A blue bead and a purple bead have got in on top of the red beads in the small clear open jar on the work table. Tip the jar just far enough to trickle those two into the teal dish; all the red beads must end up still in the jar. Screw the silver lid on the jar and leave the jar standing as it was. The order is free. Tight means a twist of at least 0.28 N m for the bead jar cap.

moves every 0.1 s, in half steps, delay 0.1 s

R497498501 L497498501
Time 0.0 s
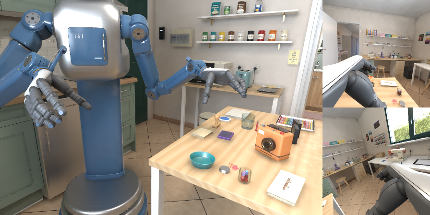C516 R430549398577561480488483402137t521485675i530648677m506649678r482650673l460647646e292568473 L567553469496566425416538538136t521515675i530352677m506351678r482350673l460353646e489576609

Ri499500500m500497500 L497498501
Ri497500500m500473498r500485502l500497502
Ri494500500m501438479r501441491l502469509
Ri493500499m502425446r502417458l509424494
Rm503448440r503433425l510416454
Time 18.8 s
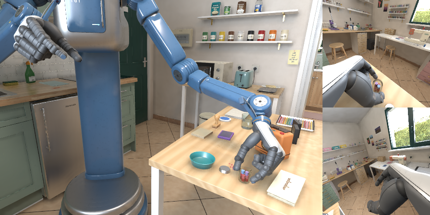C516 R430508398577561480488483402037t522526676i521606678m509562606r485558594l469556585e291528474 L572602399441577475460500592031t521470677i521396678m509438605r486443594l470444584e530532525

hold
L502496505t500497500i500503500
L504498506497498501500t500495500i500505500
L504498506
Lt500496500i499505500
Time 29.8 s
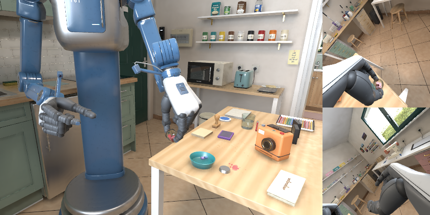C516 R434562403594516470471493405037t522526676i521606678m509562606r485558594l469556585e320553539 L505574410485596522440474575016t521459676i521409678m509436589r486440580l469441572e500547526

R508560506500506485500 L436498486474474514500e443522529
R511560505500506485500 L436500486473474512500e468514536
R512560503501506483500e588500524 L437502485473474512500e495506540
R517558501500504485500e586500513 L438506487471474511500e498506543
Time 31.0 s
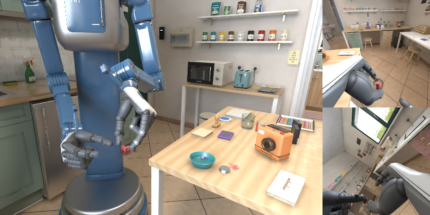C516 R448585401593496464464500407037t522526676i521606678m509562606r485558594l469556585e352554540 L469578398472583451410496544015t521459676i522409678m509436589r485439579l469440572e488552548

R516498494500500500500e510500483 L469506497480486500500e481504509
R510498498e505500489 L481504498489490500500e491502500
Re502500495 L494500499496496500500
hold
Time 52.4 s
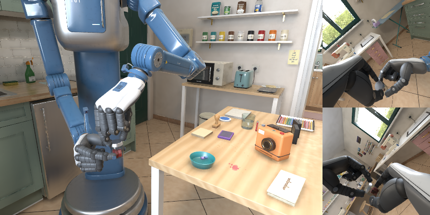C516 R460585396593497464464500407016t521541676i522593678m509564589r486561579l469559572e355554531 L463571395501600499576500564017t522462676i521409679m509438598r486442587l470444579e537521509

hold
hold
hold
L497502503502534501500e492490470
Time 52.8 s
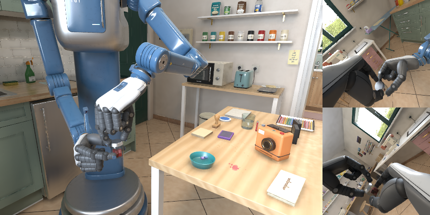C516 R460585396593497464464500407016t521541676i522593678m509564589r486561579l469559572e355554531 L463571395499600500580501560017t522462676i521409679m509438598r486442587l470444579e537520508

L497504503503568499500
L497502501501588498500
L499502502501594498500t499494499i501507498
L500500504502598501500
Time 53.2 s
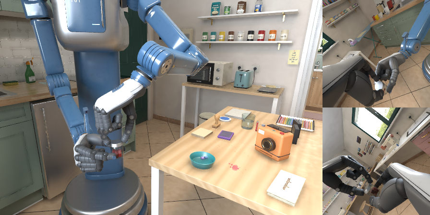C516 R460585396593497464464500407016t521541676i522593678m509564589r486561579l469559572e356554531 L463572395501600499599499511017t522462676i521409678m509438598r486442587l470444579e534515495

L500500504502602501500
L500500504503586499500
L498500504503550497500
hold
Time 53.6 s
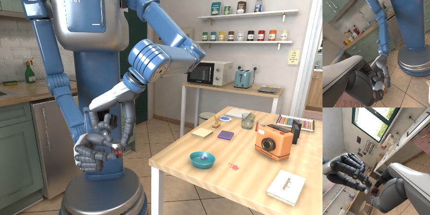C516 R460585396593497464464500407016t521541676i522593678m509564589r486561579l469559572e356554531 L464572396500600499590500457018t521463676i521409678m509438598r486442587l470444579e527509480

L500500504503502499500
hold
Rt505516496i502483495 L497498501500500500500
hold
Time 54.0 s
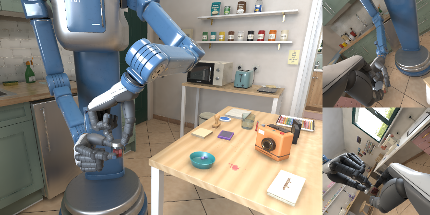C516 R460585396593497464464500407016t521541676i521593678m509564589r486561579l469559572e356554531 L464571396500600500590500456018t521462676i521409678m509438598r486442587l470444579e527509480

hold
L498500504
hold
hold
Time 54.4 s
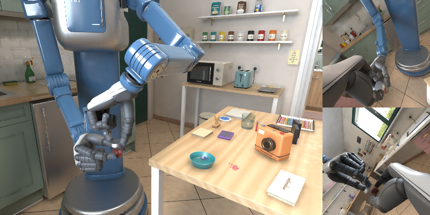C516 R460585396593497464464500407016t522541676i521592678m509564589r486561579l469559572e355554531 L463571396500600500590500456018t521462676i521410678m509438598r486442587l470444579e526508480

L497498501
hold
hold
Rt501516496 L498498504
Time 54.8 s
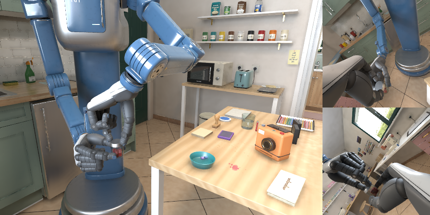C516 R460585396593497464464500407016t523541676i521592678m509564589r486561579l469559572e355554531 L463571395500600500590500456018t521462676i521410678m509438598r486442587l470444579e526508479

L498498504i501505499
Lt500497500i500502500
Lt500501500i499500500
Li500500499
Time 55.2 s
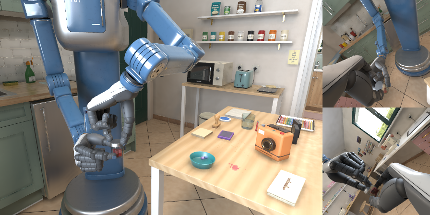C516 R460585396593497464464500407016t522541676i521592678m509564589r486561579l469559572e355554531 L463571396500600500590500456019t521463677i521409679m509438598r486442587l470444579e526508480

Lt500501500i500499500
Lt500501500
Lt500502500i500498500
Lt500506500i500493500m500500501r500500501l500500501
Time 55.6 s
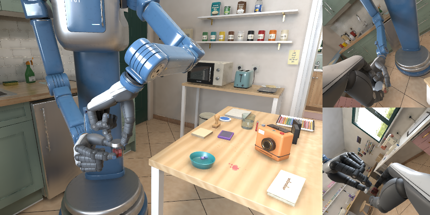C516 R460585396593497464464500407016t522541676i521592678m509564589r486561579l469559572e355554531 L463571396500600500590500456021t521465677i522408678m509438599r486442587l470444579e526508480

Lt500509500i500489500m500500503r500500503l500500502
Li499490500l500500502
Lt501502500i500495500m499500503r500500503l500500502
Lm499500503r500500503l500500502
